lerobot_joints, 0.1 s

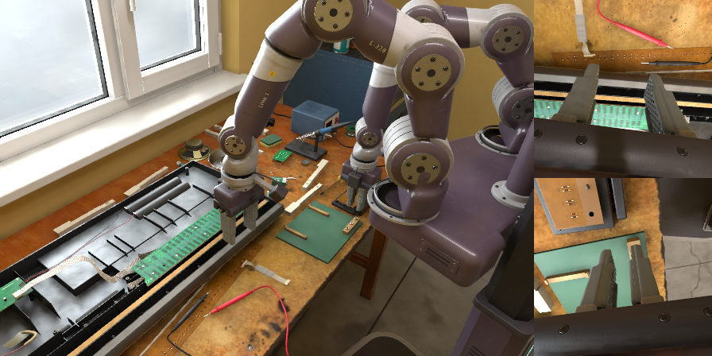R joints -38 31 46 97 -6 6 -61, 303 -3 824, 1 -1 -100, -97 -25 0, 19. L joints 43 8 44 104 0 24 -33, 285 401 948, 0 0 -100, -17 98 0, 50. Torso joints 754. Base. Camera -272 793 1553, 63 -52 -57, -62 -79 4
{"right_j1.pos": -37.8, "right_j2.pos": 31.1, "right_j3.pos": 46.4, "right_j4.pos": 97.0, "right_j5.pos": -6.0, "right_j6.pos": 5.6, "right_j7.pos": -60.6, "right_grip.pos": 20, "left_j1.pos": 43.1, "left_j2.pos": 7.5, "left_j3.pos": 44.3, "left_j4.pos": 104.4, "left_j5.pos": -0.3, "left_j6.pos": 23.9, "left_j7.pos": -32.7, "left_grip.pos": 54, "t1.pos": 753.8, "forward.pos": 0.0, "left.pos": 0.0, "turn_left.pos": 0.0}

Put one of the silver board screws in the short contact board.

{"right_j1.pos": -41.4, "right_j2.pos": 32.2, "right_j3.pos": 45.8, "right_j4.pos": 97.1, "right_j5.pos": -1.3, "right_j6.pos": 5.1, "right_j7.pos": -62.0, "right_grip.pos": 20, "left_j1.pos": 43.0, "left_j2.pos": 7.4, "left_j3.pos": 44.3, "left_j4.pos": 104.4, "left_j5.pos": -0.3, "left_j6.pos": 23.9, "left_j7.pos": -32.7, "left_grip.pos": 54, "t1.pos": 753.8, "forward.pos": 0.0, "left.pos": -0.1, "turn_left.pos": 0.0}
